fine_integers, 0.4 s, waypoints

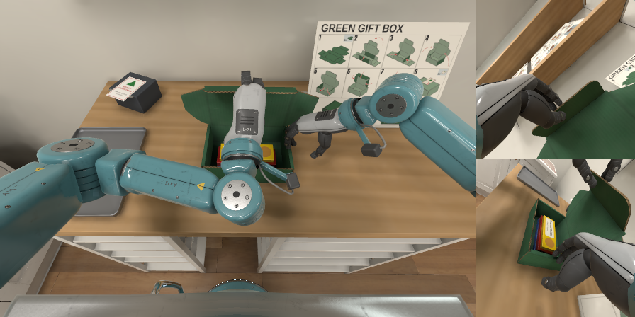R 457 -169 90, 1 0 -100, 50 87 1, 47, tips 15 19 124, 21 85 125, 4 76 125. L 473 -26 245, 91 -3 -42, -42 1 -91, 13, tips 15 -33 124, 21 -61 125, 4 -61 125. Base. Head 0 54. Camera 128 0 510, 58 0 -81, 0 -100 0
45695,-16903,8983,8060,30282,74,4699,1498,1883,12439,2112,8525,12509,396,7640,12494,47258,-2623,24532,-15046,15505,-9938,1325,1519,-3266,12399,2106,-6106,12527,363,-6076,12509,0,0,0,1,9502

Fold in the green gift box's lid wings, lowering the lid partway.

45871,-17676,12275,6347,29984,511,4065,1535,1895,12366,2112,7868,12507,395,7549,12490,45605,1358,24696,-14814,18574,-7212,4026,1519,-1959,12443,2106,-7460,12461,362,-7480,12485,-1,-4,0,7,9501
